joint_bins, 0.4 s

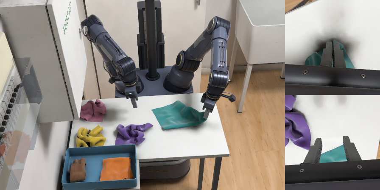R joints -14 15 12 96 -15 75 -54, 409 -103 976, 0 13 -99, -99 11 1, 42. L joints 8 23 12 85 -15 74 -108, 489 234 934, 0 -18 -98, 90 -42 8, 2. Torso joints 396. Base. Camera 1709 -53 2169, -75 -1 -66, 3 100 -5

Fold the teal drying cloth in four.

112 145 138 132 116 119 125 97 128 128 128 128 128 128 128 0 128 128 128 128
